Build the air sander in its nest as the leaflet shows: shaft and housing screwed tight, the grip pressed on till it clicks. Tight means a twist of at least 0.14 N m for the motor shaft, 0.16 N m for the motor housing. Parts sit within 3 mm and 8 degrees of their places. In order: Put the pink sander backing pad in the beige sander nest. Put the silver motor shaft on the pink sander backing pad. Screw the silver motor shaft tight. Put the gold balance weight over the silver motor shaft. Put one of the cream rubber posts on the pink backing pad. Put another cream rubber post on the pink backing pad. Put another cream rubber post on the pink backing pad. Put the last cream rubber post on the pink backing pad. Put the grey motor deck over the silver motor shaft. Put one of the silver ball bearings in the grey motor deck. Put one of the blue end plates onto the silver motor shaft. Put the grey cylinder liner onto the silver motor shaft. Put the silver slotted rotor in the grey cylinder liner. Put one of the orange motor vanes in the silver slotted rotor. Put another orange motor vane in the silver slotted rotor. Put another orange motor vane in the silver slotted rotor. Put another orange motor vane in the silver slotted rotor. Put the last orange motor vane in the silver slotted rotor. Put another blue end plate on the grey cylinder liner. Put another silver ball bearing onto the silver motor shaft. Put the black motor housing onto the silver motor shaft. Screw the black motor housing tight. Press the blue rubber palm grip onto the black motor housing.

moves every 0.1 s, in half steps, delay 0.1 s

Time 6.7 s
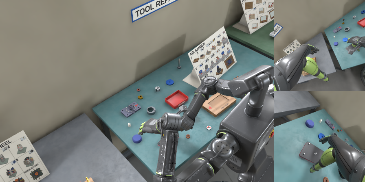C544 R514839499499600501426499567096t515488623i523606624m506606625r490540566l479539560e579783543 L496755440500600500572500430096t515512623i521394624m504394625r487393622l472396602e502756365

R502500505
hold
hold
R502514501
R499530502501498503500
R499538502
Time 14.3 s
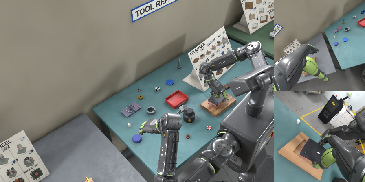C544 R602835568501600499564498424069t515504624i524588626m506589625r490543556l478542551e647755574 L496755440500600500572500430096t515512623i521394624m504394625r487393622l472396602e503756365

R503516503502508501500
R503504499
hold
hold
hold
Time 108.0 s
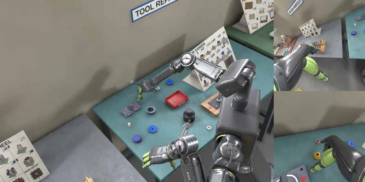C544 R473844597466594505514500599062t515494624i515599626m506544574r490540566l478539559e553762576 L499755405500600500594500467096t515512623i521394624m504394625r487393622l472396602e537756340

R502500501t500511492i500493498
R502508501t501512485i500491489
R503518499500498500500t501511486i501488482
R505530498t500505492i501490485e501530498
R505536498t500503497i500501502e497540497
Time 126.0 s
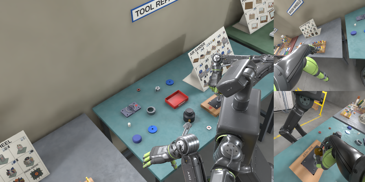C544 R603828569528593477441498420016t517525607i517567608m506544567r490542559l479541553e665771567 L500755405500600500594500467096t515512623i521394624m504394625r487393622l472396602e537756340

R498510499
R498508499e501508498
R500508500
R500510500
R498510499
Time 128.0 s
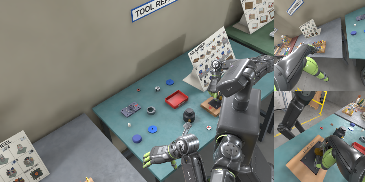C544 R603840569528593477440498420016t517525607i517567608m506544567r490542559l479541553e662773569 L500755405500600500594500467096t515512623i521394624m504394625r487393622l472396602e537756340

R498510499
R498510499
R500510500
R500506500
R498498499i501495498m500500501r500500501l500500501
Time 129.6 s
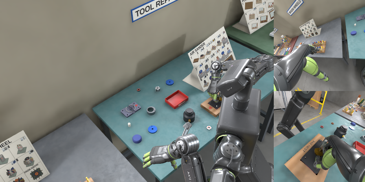C544 R603843569528593477440498420021t517521607i517570608m506544566r490542559l478541553e662773570 L500755405500600500594500467096t515512623i521394624m504394625r487393622l472396602e537756340

Rt499497500i499506500m500500506r500498503l500499504
Rt500499500m500500506r500498504
R498496499m500500504r500499503l500500503
R498486499i500499500l501500502
R496476501500498500500m500500502r500500502
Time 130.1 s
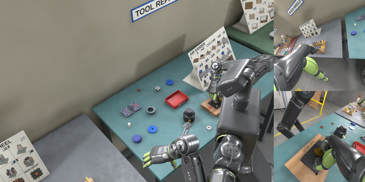C544 R603842569528593477441498420027t516518607i516576608m506544573r490540564l478540558e662773570 L500755405500600500594500467096t515512623i521394624m504394625r487393622l472396602e537756340

R483472500502490501500m500500501l501500501
R465474498502480501500r500500502l500500501
R437476497501464503500r500501501
R414480497501452503500
R402482495502440505500
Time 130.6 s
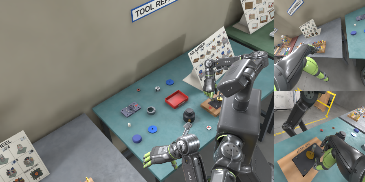C544 R591835569531594486463498407026t516518607i516575608m506544574r490540566l478539559e649769582 L500755405500600500594500467096t515512623i521394624m504394625r487393622l472396602e537756340

R397486491502434505500
R398488487502432507500
R405490485500430506500e347470537 Le501500498
R414492486500430506500e352482517
R416492485498430506500e361484504
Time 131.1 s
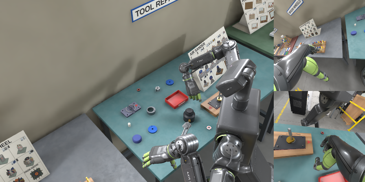C544 R564833567528596506527498404026t516518607i516575608m506544574r490540566l478539559e608759595 L499755405500600500594500467096t515512623i521394624m504394625r487393622l472396602e537756340

R419492488498430506500e374482491
R422494487498430506500
R424494486498430506500
R427492485496430505500
R430496488496430505500e406484460
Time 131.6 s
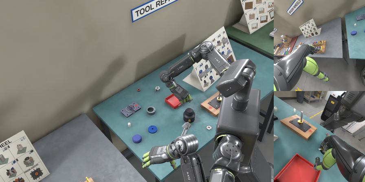C544 R542832564515597518580498441026t516518607i516575608m506544574r490540566l478539559e576757590 L499755405500600500594500467096t515512623i521394624m504394625r487393622l472396602e537756340

R430496488496430505500
R430494488495430502500
R429494485495430502500
R429496485495430502500
R431498486494430500500
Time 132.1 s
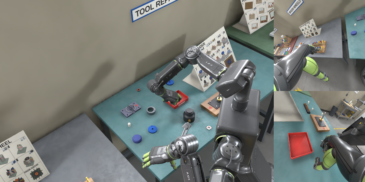C544 R521831560500598517600499503026t516518607i516575608m506544574r490540566l478539559e556754578 L499755405500600500594500467096t515512623i521394624m504394625r487393622l472396602e536756340

R431498484494430498500
R429498483496430499500
R428498483496430499500
R428500483494430498500e465492460
R426500482494430498500e466488458
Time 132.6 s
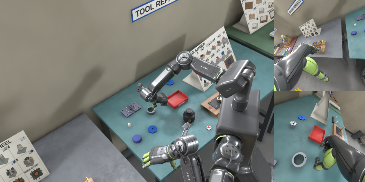C544 R503831556494599511581498558026t516518607i516575608m506544574r490540566l478539559e546754568 L499755405500600500594500467096t515512623i521394624m504394625r487393622l472396602e536756340

R424500480495430496500
R423500477497430497500
R421502476497430497500
R416502472497430497500e481510470
R413504469498430495500
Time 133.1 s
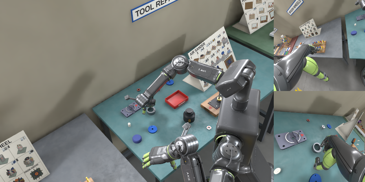C544 R479832548495600502522499598026t516518607i516575608m506544574r490540566l478539559e537753556 L499755405500600500594500467096t515512623i521394624m504394625r487393622l472396602e537756340

R411508464499430496500
R410510460499432496500
R420514461501442498500
R434516464501454498500
R456518474500468500500
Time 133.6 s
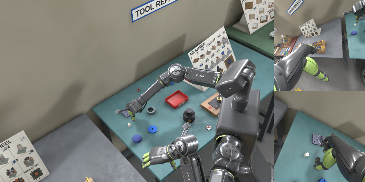C544 R458835538500600500469499595026t516518607i516575608m506544574r490540566l478539559e532757546 L499755405500600500594500467096t515512623i521394624m504394625r487393622l472396602e537756340

R474518484499478502500
R491512497499490502500
hold
hold
R502496501
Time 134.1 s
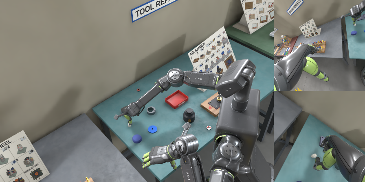C544 R453839535500600500457500590026t516518607i516575608m506544574r490540566l478539559e530761542 L499755405500600500594500467096t515512623i521394624m504394625r487393622l472396602e537756340

hold
hold
Rt501499503i500504505m500500504
Rt502491512i501513514m499502521
Rt502481516i503523516m499522542
Rt497476512i505523509m500555544
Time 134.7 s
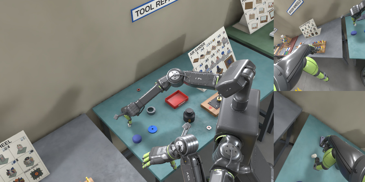C544 R453838535500600500457500590031t517515612i516581615m506543582r490540566l478539559e530761542 L499755405500600500594500467096t515512623i521394624m504394625r487393622l472396602e537756340

Rt498481505i505512503m501553528
Ri505503500m501539507
Rt500495499i503503500m501517500
hold
Rm500503500
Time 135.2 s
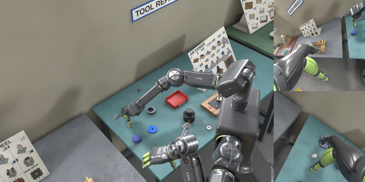C544 R453838535500600500457500590096t516489623i523604625m506605626r490540566l478539559e530761542 L499755405500600500594500467096t515512623i521394624m504394625r487393622l472396602e537756340

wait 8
Rt499506501i500496501m500496499
Rt499516501i500484501m500488499
Rt500516501m500488500
R504500501t500512500i500488500m500487500
R510506501t500513500i500488500m500487500
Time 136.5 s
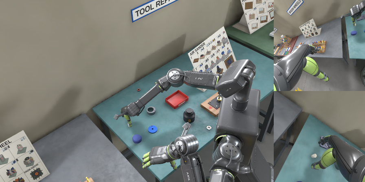C544 R453838535500600500457500590074t515503624i524590625m506595625r490540566l478539559e530761542 L499755405500600500594500467096t515512623i521394624m504394625r487393622l472396602e537756340

R515516501498500499500t500514500i500487500m500488500
R513528500t500514500i500488500m500488500
R508536501t500510500i500489500m500488500
R506532500t500502500i500495500m500490500e503534499
R504524501t500502500i500496500m500495500e503532499
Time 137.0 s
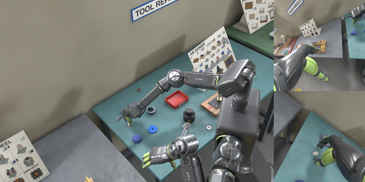C544 R455845535500600500457500590037t515521624i524572625m506575625r490540566l478539559e530766542 L499755405500600500594500467096t515512623i521394624m504394625r487393622l472396602e537756340

R503514503m501500500
Rt501508498i500495499m500498499r500500499l501500499
Rt500502500i500498500m500498500r500500501l501500500
Rt500507498i500496499m500495499r500500499l500500499
Rt499498501i500502501m500500501r500500501l500500501
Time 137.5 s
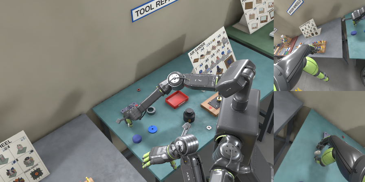C544 R455848535500600500457500590029t515525624i524568625m506570625r490540566l479539559e531768542 L499755405500600500594500467096t515512623i521394624m504394625r487393622l472396602e537756340

hold
R504496501t500496501
R506496502i500501500
hold
hold
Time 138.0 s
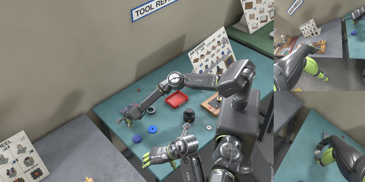C544 R455848535500600500457500590031t515524624i524570626m506570625r490540566l479539560e531768543 L499755405500600500594500467096t515512623i521394624m504394625r487393622l472396602e537756340

hold
Rt500505500i500494500m500495500
hold
Rt500505500i500494500m500494500
Rt500504500i500494500m500494500
Rt500504500i500494500m500494500
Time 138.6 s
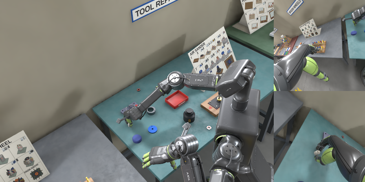C544 R455848535500600500457500590019t515529624i524563626m506564626r490540566l479539560e531768543 L499755405500600500594500467096t515512623i521394624m504394625r487393622l472396602e537756340

Rt500504500i500494500m500494500
Rt500504500i500493500m500494500
Rt500504500m500494500
Rt500499500i500499499m500494500
Rt500502499i499496498m500499499
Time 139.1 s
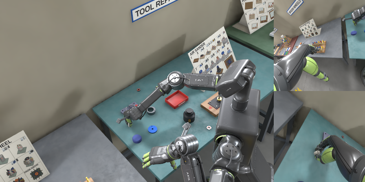C544 R455848535500600500457500590009t515532625i524557627m506555626r490540566l479539560e531768543 L499755405500600500594500467096t515512623i521394624m504394625r487393622l472396602e537756340

Rt501508498i499494498m500498498r500500499l500500499
Rt501512497i499493498m500498498r500500497l500500497
hold
Rr500500497l501500497
Rr500500497l501501498
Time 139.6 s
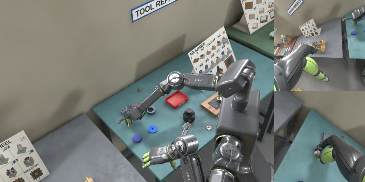C544 R455848535500600500457500590007t514533624i525556626m506555625r490540563l479540557e531768543 L499755405500600500594500467096t515512623i521394624m504394625r487393622l472396602e537756340

Rr500500497l501501498
Rt502509497r500500497l500500498
hold
Rt503509498i498493498m500497499r500501497l500500498
hold
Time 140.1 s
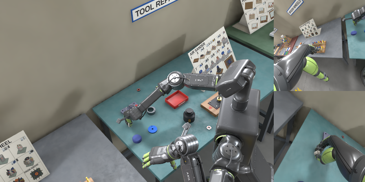C544 R455848535500600500457500590007t514533624i525556626m507555625r490540560l479540554e531768543 L499755405500600500594500467096t515512623i521394624m504394625r487393622l472396602e537756340

hold
R504484501500498500500r499501499l500501499
R508468503
R517456506500498500500
R531450513500496500500m499497498r500501499
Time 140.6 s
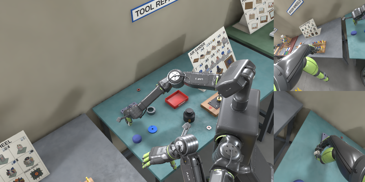C544 R457843536500600500456500590008t515532625i525556626m507555625r490542557l478541552e532764546 L499755405500600500594500467096t515512623i521394624m504394625r487393622l472396602e537756340

R550450522500492500500
R565452527500490500500t503510497r500501499l500500499
R578460532500488500500t503512497i498492497m500497499
R585466535500486500500t503513496i498491497
R591472537501486498500
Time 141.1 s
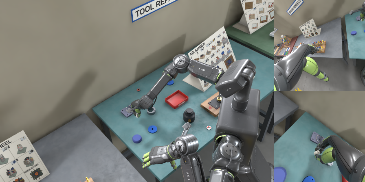C544 R472832542499600500448500585007t515533624i525556626m506554625r490543556l478541551e540753561 L499755405500600500594500467096t515512623i521394624m504394625r487393622l472396602e537756340

R591478537501486498500i497491497m500496498
R593482537500486500500i497490496
R594488540498486499500
R592494539499486497500
R591500537501488498500
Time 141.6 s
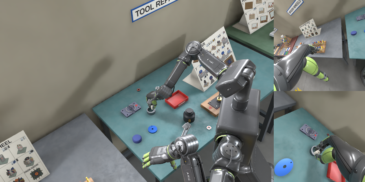C544 R496827552500600500437500578006t515533624i525556626m506554625r490543556l478541551e560746580 L499755405500600500594500467096t515512623i521394624m504394625r487393622l472396602e537756340

R583504534501490498500e582520544
R570512529501492498500e579530541
R548518521500494500500
R528520512
R513512505
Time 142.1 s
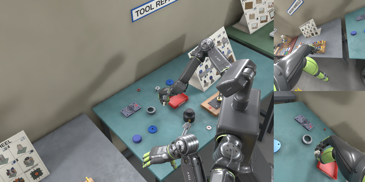C544 R514831559500600500431500573006t515533624i525556626m506554625r490543556l478541551e582751591 L499755405500600500594500467096t515512623i521394624m504394625r487393622l472396602e537756340

hold
hold
hold
Rm500497499 B500500499
B497501492
B491504478
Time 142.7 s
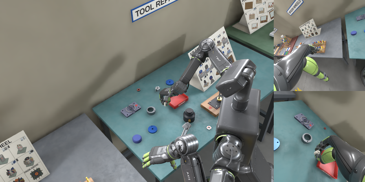C544 R515831560500600500431500573006t515533624i525556626m507554625r490543556l478541551e583751591 L499755405500600500594500467096t515512623i521394624m504394625r487393622l472396602e536756340

B485507462
Rt503511497m499498499l500501500 B481510449
Rt503509497i497491497m499499499 B477512439
B474513432
Rl501500500 B473513429
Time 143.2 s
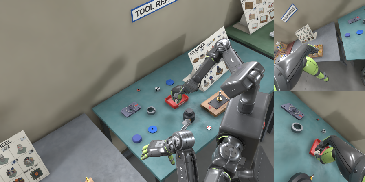C544 R541831564500600500445500584007t515533624i525556626m506554625r490543556l478542551e617751582 L498755415500600500587500451096t515512623i521394624m504394625r487393622l472396602e522756345

B474513431
B476512436
B480510445
Rt503510498 B484508457
B489505472
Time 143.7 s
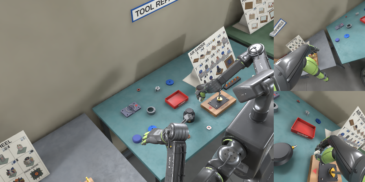C544 R576831563500600500466500594007t515533624i525556626m506554625r490543556l478542551e652752564 L500755428500600500573500431096t515512623i521394624m504394625r487393622l472396602e506756354

Rt503511497 B495502488
hold
Ri497490497
Rt503511497i497489496
R503498499m500498500
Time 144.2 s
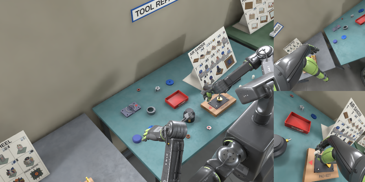C544 R581831563500600500470500595007t515534624i524557627m506554625r490543556l478542551e655752562 L500755431500600500570500429096t515512623i521394624m504394625r487393622l472396602e505756355

hold
hold
Rt503512496
Rt503513496
Ri497489496
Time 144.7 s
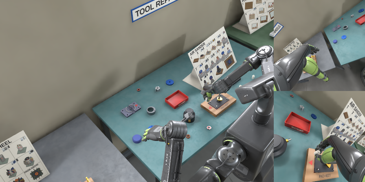C544 R581831563500600500470500595006t515533624i524556627m506554625r490543556l478542551e655751562 L500755431500600500571500429096t515512623i521394624m504394625r487393622l472396602e505756355

R502498501
R507490509500498500500
R512482521500496500500
R523480542500492500500e555508490
R535482563500488500500e578520483
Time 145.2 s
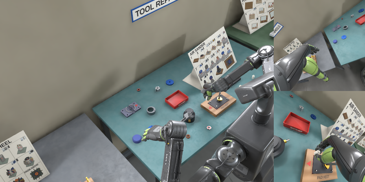C544 R582829566500600500467500595006t515534624i524556627m506554625r490543556l478542551e662752561 L500755431500600500571500429096t515512623i521394624m504394625r487393622l472396602e505756355

R553488572500484500500e588518474
R566494566499482502500e597520465
R573498545499482502500e596528458
R576504520500484500500
R575510491500484500500
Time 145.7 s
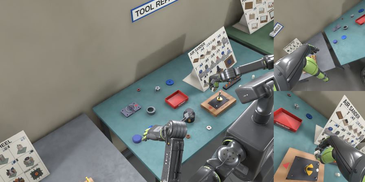C544 R598827582500600500454500589006t515534624i524556627m506554625r490543556l478542551e686758551 L500755431500600500570500429096t515512623i521394624m504394625r487393622l472396602e505756355

R576514472502482501500
R568520458501484498500
R553522453501488498500
R532522463500492500500
R516522478
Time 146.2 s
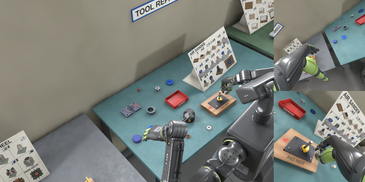C544 R615832573500600500442500581006t515534624i524556627m506554625r490543556l478542551e703765537 L500755431500600500570500429096t515512623i521394624m504394625r487393622l472396602e505756355

R505514491
hold
hold
Rt502512496
hold
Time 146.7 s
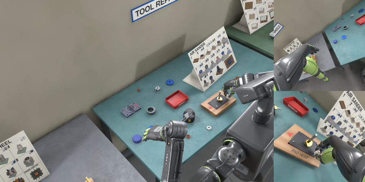C544 R616835571500600500441500581006t515534624i524556627m506554625r490543556l478542551e703765536 L500755431500600500570500429096t515512623i521394624m504394625r487393622l472396602e505756355

hold
R499498502
R497500501
hold
hold
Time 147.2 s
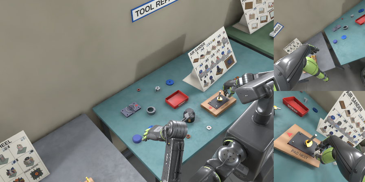C544 R616835572500600500441500581006t514534624i524556627m506554625r490543556l478542551e703764537 L500755431500600500570500429096t515512623i521394624m504394625r487393622l472396602e505756355

hold
R501500498501500503500
R499504496504500508500
R500508494503500510500
R500508494502500507500
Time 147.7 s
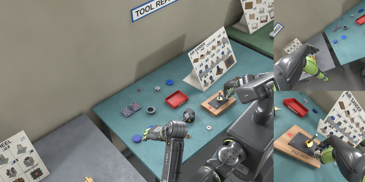C544 R616836571496600502441496581006t514534624i524556627m506554625r490543556l478542551e704765535 L500755431500600500571500429096t515512623i521394624m504394625r487393622l472396602e505756355

R501508496
R501510498
R500512500
R500512500
R500512500t502510497m501499499e497492508
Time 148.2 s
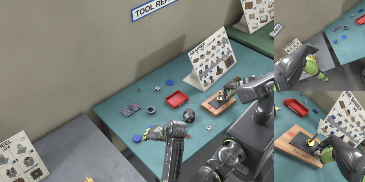C544 R616839571495600502442495581006t514534624i524556627m506554625r490543556l478542551e704765536 L500755431500600500571500429096t515512623i521394624m504394625r487393622l472396602e505756355

Rt502508498i498490496e498492506
R501502498
Ri498491497m500499500
Rt503510498i498490497
R500498500t503512497i497489496m500497499
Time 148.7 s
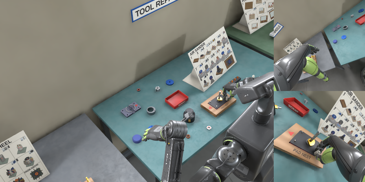C544 R616840571494600502442495581007t514533624i525556626m506555625r490543556l478542551e703764537 L500755431500600500571500429096t515512623i521394624m504394625r487393622l472396602e505756355

hold
hold
hold
Rt504512496
hold
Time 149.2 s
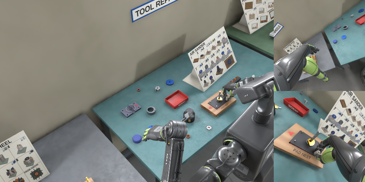C544 R616840571495600502442495581007t514533624i524556626m507554625r490543556l478542551e703764537 L500755431500600500571500429096t515512623i521394624m504394625r487393622l472396602e505756355

Rt503510497i498491497m500498499
Rt501504499i499496499m500499500
Rt500499500i500501500m500501500
Rt500497500i500503500m500503500
Rt500495500i500505500m500505500
Rt500490500i499510499m500513500r500499502l500498502
